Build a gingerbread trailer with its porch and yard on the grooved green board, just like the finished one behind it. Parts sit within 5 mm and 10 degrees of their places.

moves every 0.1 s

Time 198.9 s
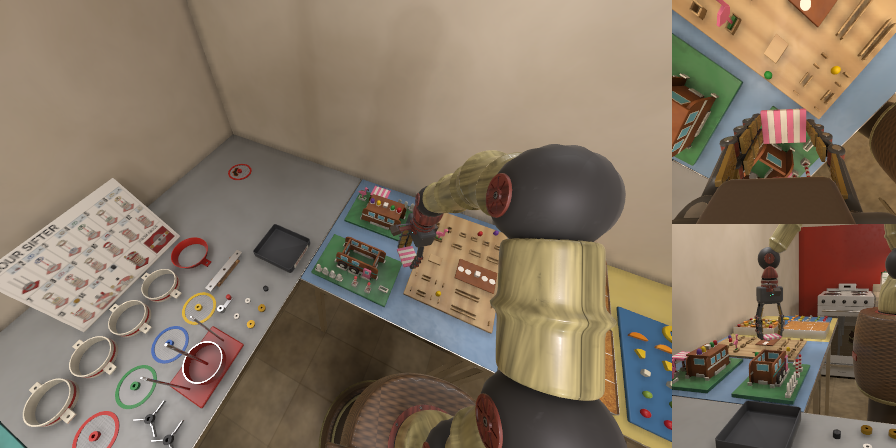C555 R560705362500600500522500402070e554555293

R473494488500481500500
R473493488500481500500
R473494488500481501500
R473495489500481501500
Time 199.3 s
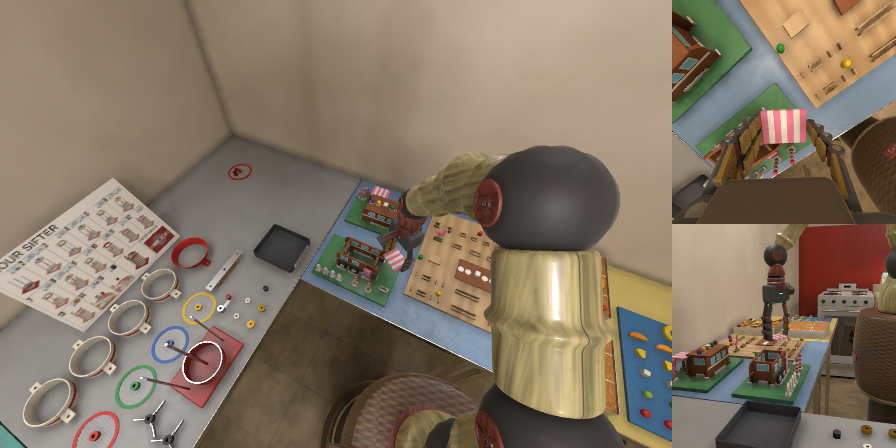C555 R547702358500600500551500414070e548553289

R473496489500481501500
R472496489499481501500
R472497489499481501500
R473498489500481500500
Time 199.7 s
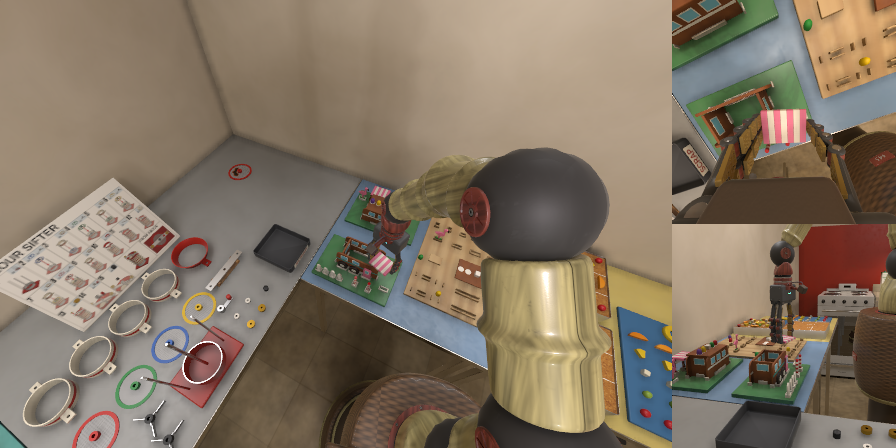C555 R537702354500600499570500429070e543552287

R473501489500481500500
R474505489500481501500
R480513491500485501500
R487519494500491501500
